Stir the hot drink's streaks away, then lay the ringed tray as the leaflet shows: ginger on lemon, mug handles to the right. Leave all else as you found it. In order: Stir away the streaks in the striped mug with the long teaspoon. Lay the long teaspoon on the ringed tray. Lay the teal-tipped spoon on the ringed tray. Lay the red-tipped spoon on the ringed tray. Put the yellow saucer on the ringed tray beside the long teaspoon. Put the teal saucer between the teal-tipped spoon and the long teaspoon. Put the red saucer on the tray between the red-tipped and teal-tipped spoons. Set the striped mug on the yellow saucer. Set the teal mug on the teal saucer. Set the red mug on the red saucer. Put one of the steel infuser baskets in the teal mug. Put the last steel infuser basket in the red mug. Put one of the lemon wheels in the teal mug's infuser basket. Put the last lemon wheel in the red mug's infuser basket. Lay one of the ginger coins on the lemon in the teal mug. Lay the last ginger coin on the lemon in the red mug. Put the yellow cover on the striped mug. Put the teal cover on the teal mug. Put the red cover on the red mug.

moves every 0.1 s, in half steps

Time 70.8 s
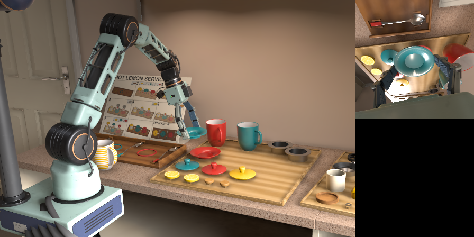C516 R503624655529595489536500593113e454523588

R405506544
R405506544
R406508545
R404508546e478514529
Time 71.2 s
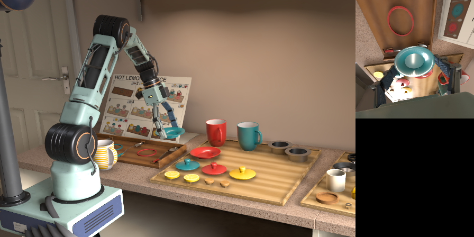C516 R482626665529595489536500593113e447524594

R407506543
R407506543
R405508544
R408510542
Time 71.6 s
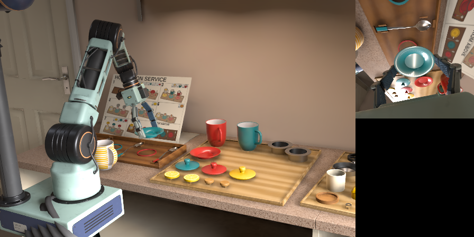C516 R461627675529595488536500593113e441528602

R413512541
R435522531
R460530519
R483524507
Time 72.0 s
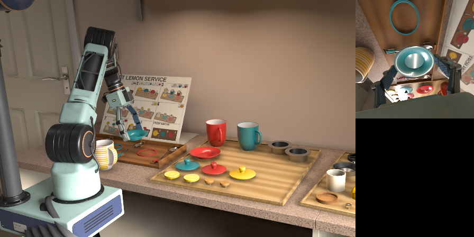C516 R447632682529595488536500593113e435534609

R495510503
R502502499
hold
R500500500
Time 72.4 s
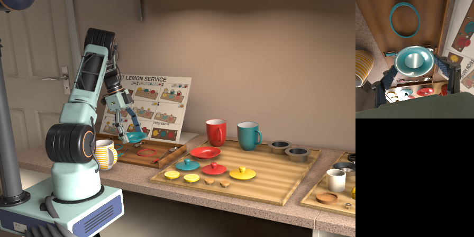C516 R446633682528595489536500593112e435534609

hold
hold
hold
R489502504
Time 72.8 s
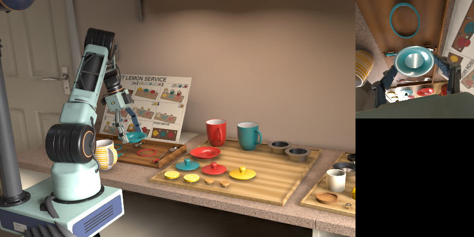C516 R446633682528595489536500593112e435534609

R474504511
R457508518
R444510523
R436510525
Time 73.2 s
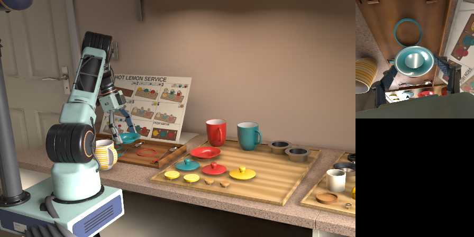C516 R439635685528595489536500593112e431538613

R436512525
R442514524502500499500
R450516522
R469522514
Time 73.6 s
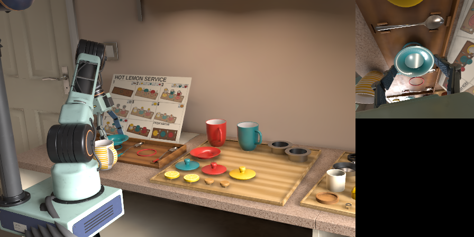C516 R425638691529595489536500593112e424544618

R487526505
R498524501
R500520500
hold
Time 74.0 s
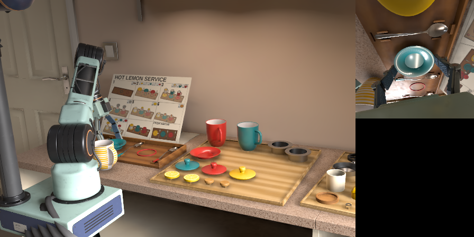C516 R423643692529595489536500593112e423547620

R500502500
R500502500
hold
hold
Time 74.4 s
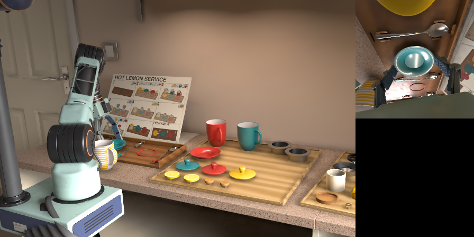C516 R423643692529595489536500593112e423547620

R500504500500500500513
hold
hold
hold
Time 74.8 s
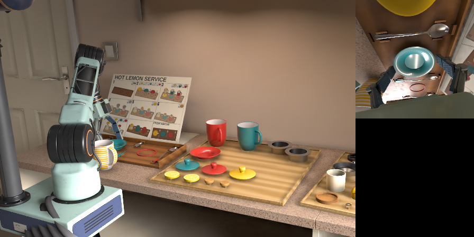C516 R423644692529595489536500593125e423547620

R500498500
hold
hold
hold
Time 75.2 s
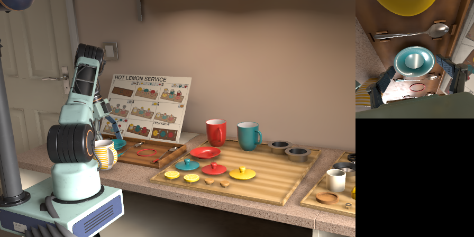C516 R423644692529595489536500593125e423547620

R502484499
R510468497500502500500
R532458488502508503500
R556456477501516506500
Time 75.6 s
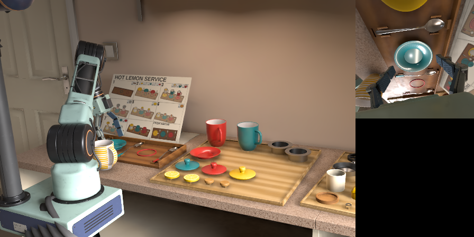C516 R426638691528595489538500592125e425543617

R574454469502520508500
R584454465504522507500
R586454464504522507500
R587454466502524508503
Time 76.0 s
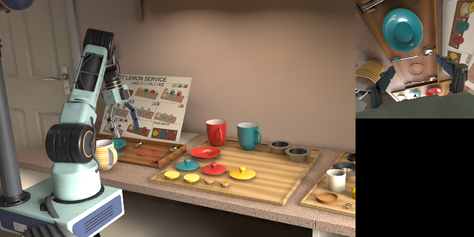C516 R444628683521597488553499585125e435534608

R587454466502524508503
R588454465503524505500
R587454463505524504500
R584456465506522506500
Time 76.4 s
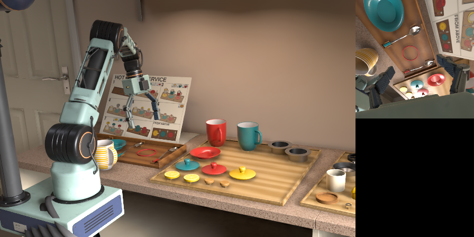C516 R462618675514598488567500574128e444527599

R587454466506522506500
R588454465506524506500
R589456467506524506500
R591458466505524504500
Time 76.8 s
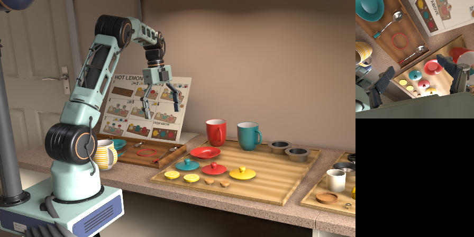C516 R482608667507599491579500561128e450524591

R590464464505524504500
R590470464507524505500
R596484463507526505500e542504473
R594500462506524503500
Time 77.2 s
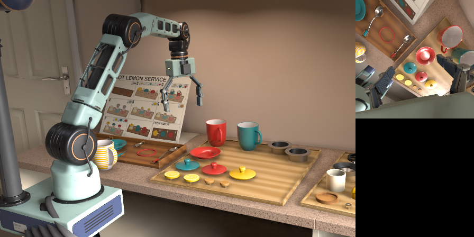C516 R502602659502600496589500546128e458524586

R583530468506522503500
R564556475505518501500
R541582483504512500500
R521590492
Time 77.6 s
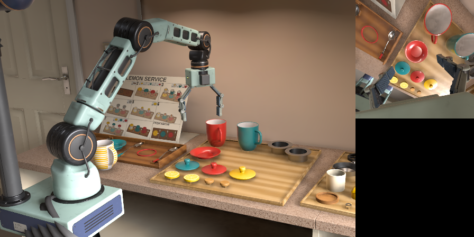C516 R516613653500600500594500533128e466527583

R507580496
R502560499500500500500
R500532500
R500514500
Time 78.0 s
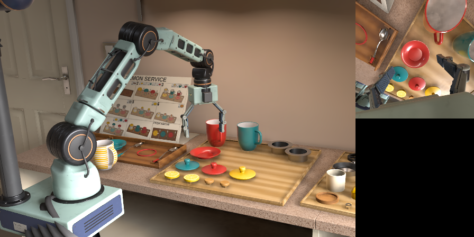C516 R517626653499600500595501533128e468530585

hold
hold
hold
R499512503
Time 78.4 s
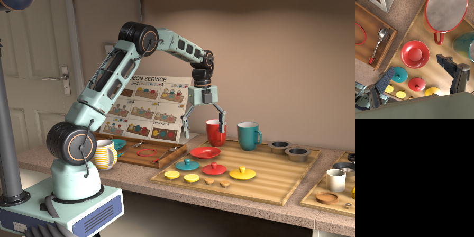C516 R517627653500600500595500533128e468530585

R499528505
R500548507
R501558506
R499556503
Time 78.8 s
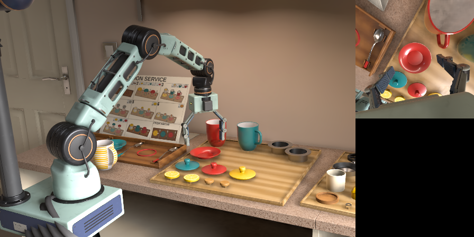C516 R517636654500600500595500533128e470533588

R498550501
R500536500
R502526499
R502512499
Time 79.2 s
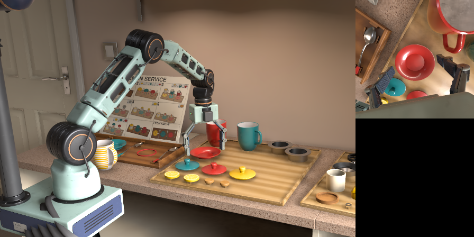C516 R517644654500600500595500533128e472536590

hold
hold
R500500500500500500481
hold
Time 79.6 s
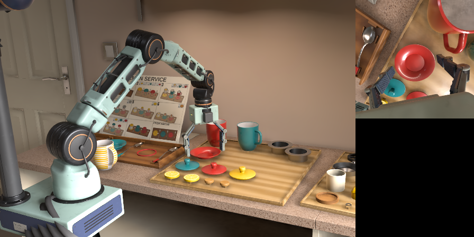C516 R517645654500600500595500533128e472536590

hold
hold
hold
hold
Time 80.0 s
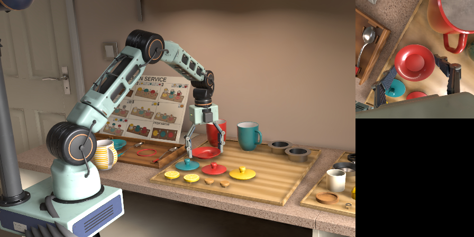C516 R517645654500600500595500533112e472536590

R500500500500500500496
hold
hold
hold
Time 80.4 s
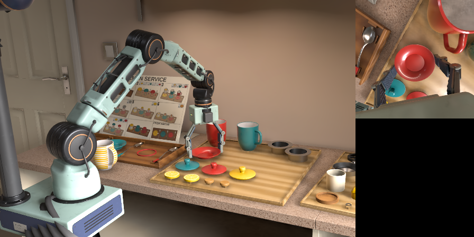C516 R517645654500600500595500533112e472536590

hold
R498484501
R492468502
R467460510
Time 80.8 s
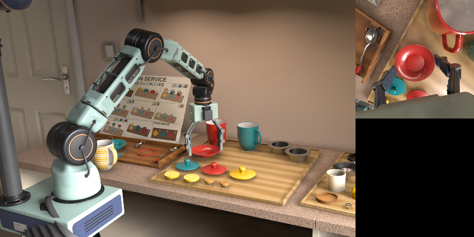C516 R517642654500600500595500533112e471535589

R438464517
R415470524
R405478527
R417486525
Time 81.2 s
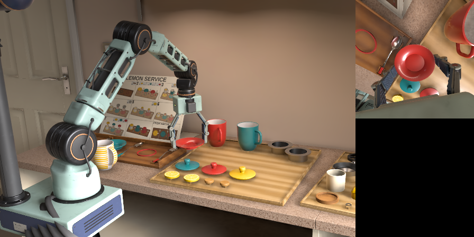C516 R500635659500600500595500533112e462528589

R438490517
R467492507
R486496504
hold
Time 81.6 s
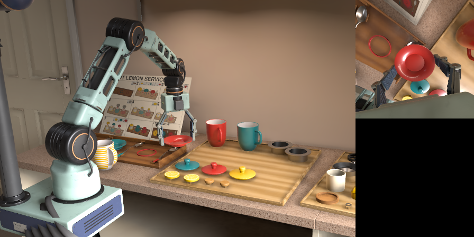C516 R491634662500600500595500533112e458526590

hold
R500500500
hold
hold
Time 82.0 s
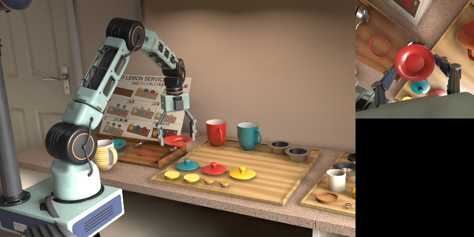C516 R491634662500600500595500533112e458526590

R484502505
R466504508
R444506514499500498500
R428508516
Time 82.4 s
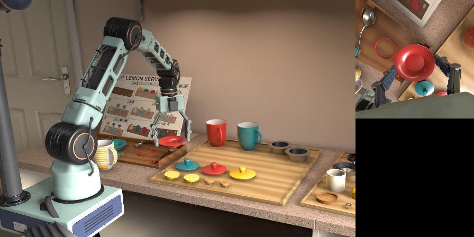C516 R484635664500600500595500533112e456526591

R423508519
R422510517
R425510518
R429514518
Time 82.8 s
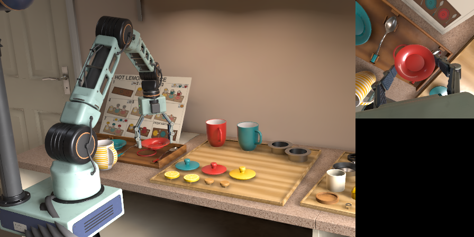C516 R467637668500600500595500533112e449525594

R451520512
R473528506
R492528502
R497522499
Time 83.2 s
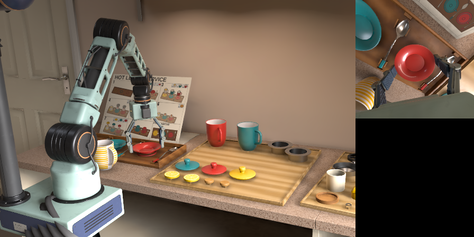C516 R460643670500600500595500533112e447527597

R500512500
R500504500
hold
hold
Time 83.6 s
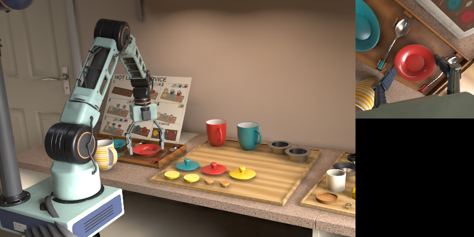C516 R460644670500600500595500533112e447527597

R500500500
hold
hold
hold
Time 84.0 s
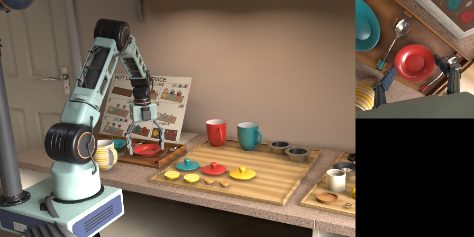C516 R460644670500600500595500533112e447527597

R500500500500500500513
hold
hold
hold
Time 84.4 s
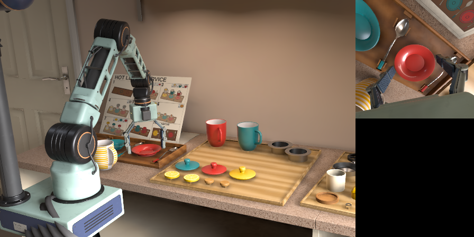C516 R460644670500600500595500533125e447527597

hold
hold
R500486500
R499468498
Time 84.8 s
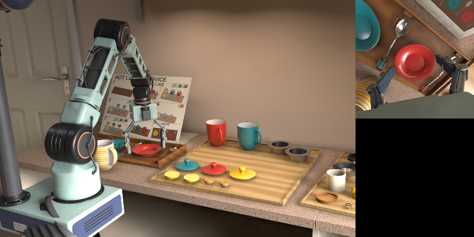C516 R460643670500600500595500533125e447526597

R493444495503502501500
R481426488503504501495
R465416476505504501500
R450422466506506503491
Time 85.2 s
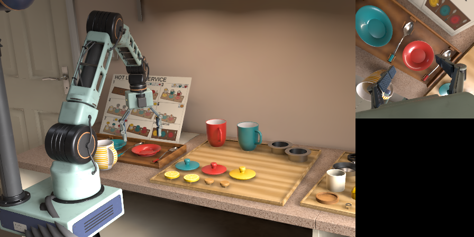C516 R456628667499600503595500531120e443519588

R438434457509510504500
R428446452511510503494
R423456447511510503500
R423462447511510503495
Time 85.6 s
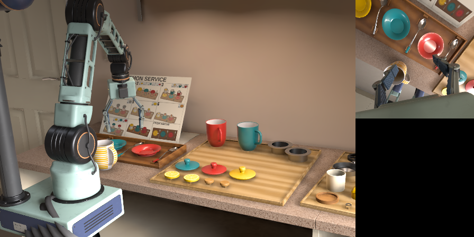C516 R441615657498599511597499523110e432508571

R423464447512510505500
R431470452509510504500
R448484463506508503500
R465498476504504502500
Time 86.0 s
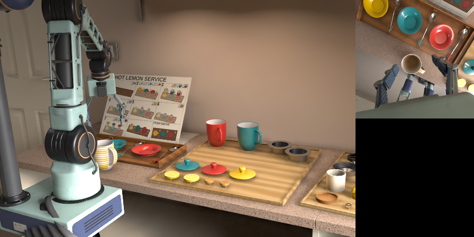C516 R426609647498598520599499516106e422504554

R482504489
R495504499500500500497
R500504500
hold
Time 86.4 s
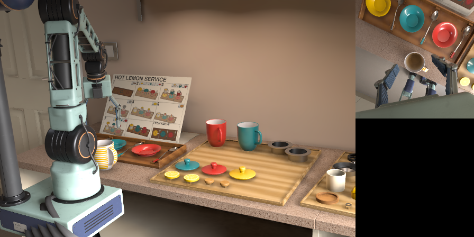C516 R423610646497598521599499515103e421504552

hold
hold
hold
hold
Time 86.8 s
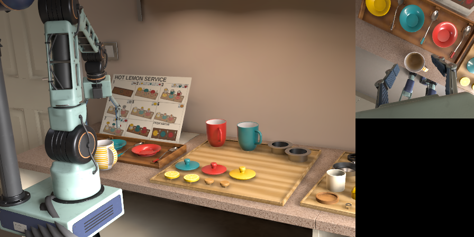C516 R423610646497598521599499516103e421504552

R498512497
R496528493
R494546490
R494558490
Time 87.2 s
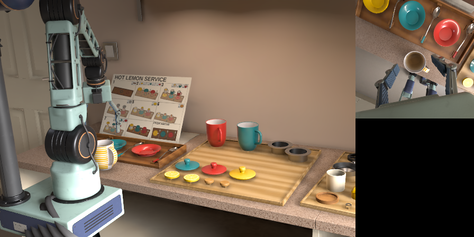C516 R423616644497598520599499515103e422504554

R496558493
R498550497
R499536498
R499526498
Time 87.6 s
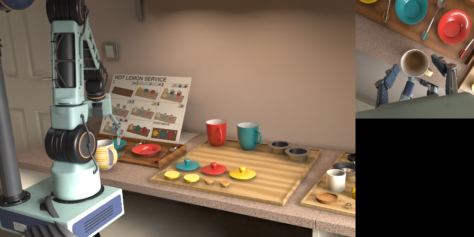C516 R422627644497598520599500515103e424505559

R502514499
hold
hold
R500500500500500500474
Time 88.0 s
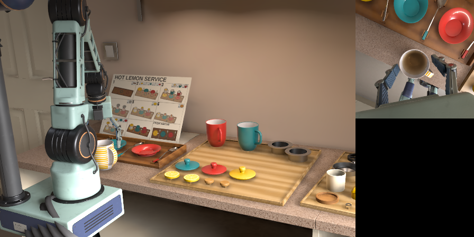C516 R422629643497598521599500516103e425505561

hold
hold
hold
hold
